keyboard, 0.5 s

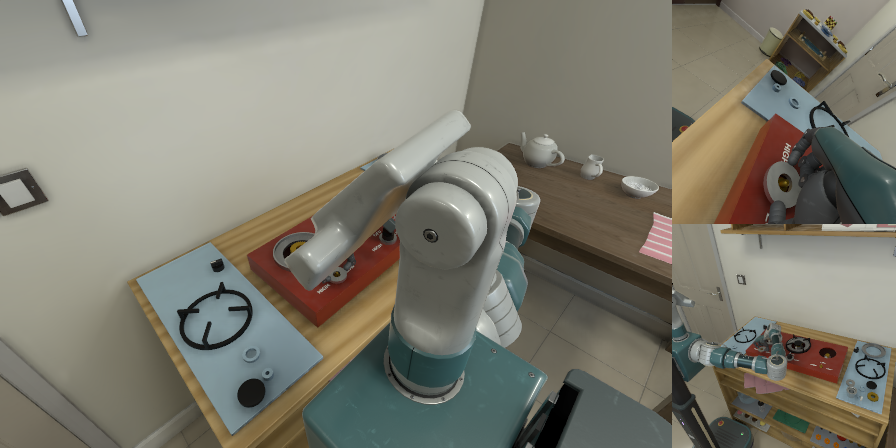R -21 629 598, -3 100 -1, -76 -3 -65, 28, tips 16 18 107, 16 77 108, 6 45 63, -10 42 56, -22 42 51. Base. Camera 1558, -2 61 79, 100 4 0

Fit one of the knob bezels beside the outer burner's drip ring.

> f7 x15 thumb 0 -3 0 index 0 4 1
